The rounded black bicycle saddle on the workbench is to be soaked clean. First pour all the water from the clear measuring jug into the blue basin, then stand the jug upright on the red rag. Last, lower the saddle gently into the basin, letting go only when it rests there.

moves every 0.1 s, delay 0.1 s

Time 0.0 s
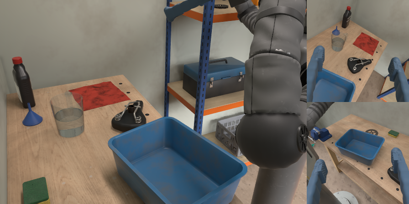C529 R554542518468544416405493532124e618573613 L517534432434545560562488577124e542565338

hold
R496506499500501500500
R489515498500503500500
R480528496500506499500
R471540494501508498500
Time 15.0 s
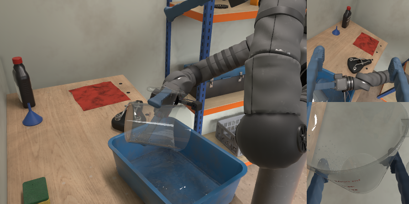C529 R494600400462499407526404491113e542625537 L517534432434545560562488577124e542565338

hold
hold
hold
hold
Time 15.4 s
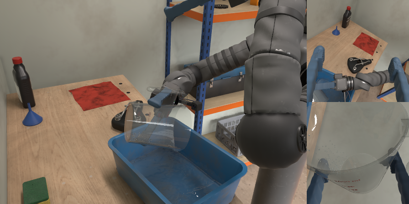C529 R494600400462499407526404491113e542625537 L517534432434545560562488577124e542565338

hold
hold
hold
hold
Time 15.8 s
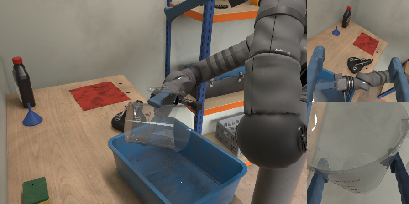C529 R494600400462499407526404491113e542625537 L517534432434545560562488577124e542565338

hold
hold
hold
hold
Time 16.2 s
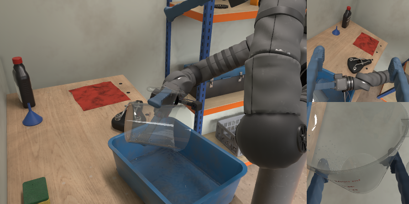C529 R494600400462499407526404491113e542625537 L517534432434545560562488577124e542565338

hold
hold
hold
hold
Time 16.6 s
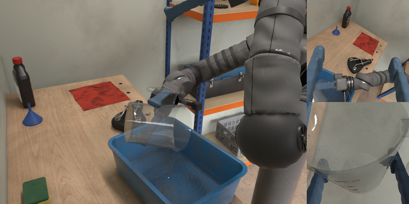C529 R494600400462499407526404491113e542625537 L517534432434545560562488577124e542565338

hold
hold
hold
hold
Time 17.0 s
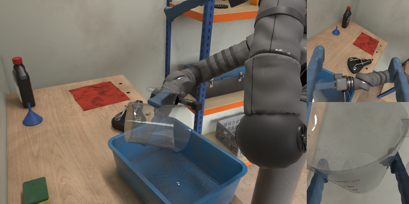C529 R494600400462499407526404491113e542625537 L517534432434545560562488577124e542565338

hold
hold
hold
hold
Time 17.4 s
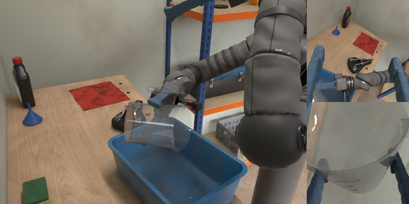C529 R494600400462499407526404491113e542625537 L517534432434545560562488577124e542565338

hold
hold
R497501499501500497500
R493502499502500492500
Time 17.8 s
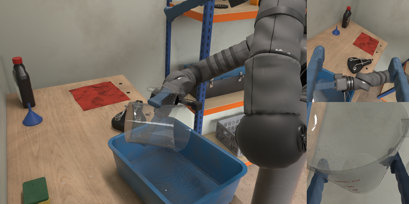C529 R494600400462499407526404491113e542625537 L517534432434545560562488577124e542565338

R487504498504500486500
R483506497505499482500
R482506497505499479500e484468497
R482506497505500477500
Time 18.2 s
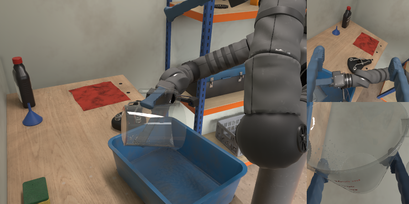C529 R490602400463507407513402488113e538619537 L517534432434545560562488577124e542565338

R483504498505500477500
R485502498505501477500
R486500501505501477500
R487500506504503477500
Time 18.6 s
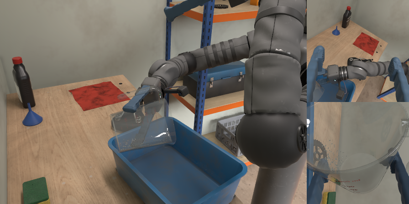C529 R484603399467521408486403482113e533609535 L517534432434545560562488577124e542565338

R484500518502505478500
R482501532499509480500
R479502546496512482500
R478503555493514484500
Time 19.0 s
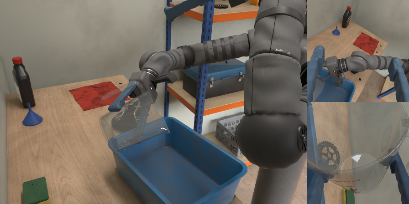C529 R479604404469533411459411481113e532603536 L517534432434545560562488577124e542565338

R477505560492516485500
R476505563492517487500
R477505565492517488500
R477505566492518488500
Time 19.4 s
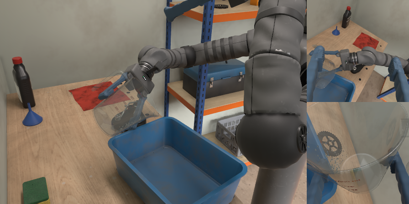C529 R471605424459531414442419498113e537608550 L517534432434545560562488577124e542565338

R477506566491518488500
R477506565491518488500
R477507565491517489500
R478508565492517489500
